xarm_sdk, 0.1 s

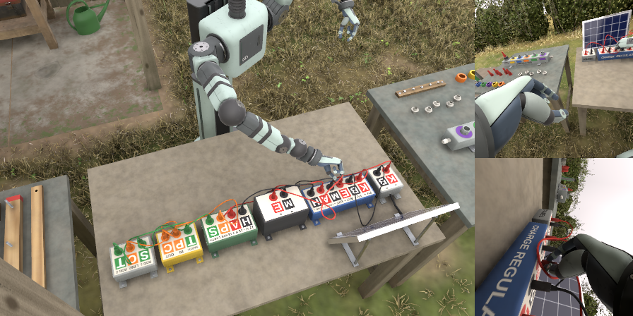R 697 -144 78, 75 -21 -63, 47 84 28, 0, tips 9 31 104, 14 47 105, 5 38 53, -9 36 46. L 347 373 254, 6 -54 -84, -99 -12 0, 14, tips 13 -21 105, 12 -58 105, 6 -37 63, -8 -34 56. Base. Camera 907 -945 1238, -39 43 -81, 74 67 0
right.set_servo_cartesian([696.8, -144.0, 77.9, 156.4, 46.4, 133.4])
right.set_gripper_position(0)
right.move_thumb(9.2, 30.7, 104.3)
right.move_index(13.9, 46.8, 105.4)
right.move_middle(5.5, 37.6, 52.8)
right.move_ring(-8.8, 36.2, 46.4)
left.set_servo_cartesian([346.8, 372.6, 253.9, 179.8, -33.0, -83.1])
left.set_gripper_position(151)
left.move_thumb(12.6, -20.7, 104.8)
left.move_index(12.5, -58.3, 105.4)
left.move_middle(5.6, -36.9, 62.5)
left.move_ring(-8.4, -33.9, 55.7)
base.move(0.0, 0.0, 0.0)

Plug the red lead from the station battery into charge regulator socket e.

right.set_servo_cartesian([697.0, -145.4, 75.0, 156.3, 46.0, 133.3])
right.set_gripper_position(4)
right.move_thumb(16.8, 53.3, 95.4)
right.move_index(17.8, 24.6, 94.3)
right.move_middle(5.5, 37.4, 53.2)
right.move_ring(-8.8, 36.3, 46.7)
left.set_servo_cartesian([347.6, 372.3, 253.7, 179.8, -32.9, -83.1])
left.set_gripper_position(154)
left.move_thumb(12.7, -20.8, 104.8)
left.move_index(12.4, -58.7, 105.4)
left.move_middle(5.6, -36.5, 61.9)
left.move_ring(-8.4, -33.8, 55.4)
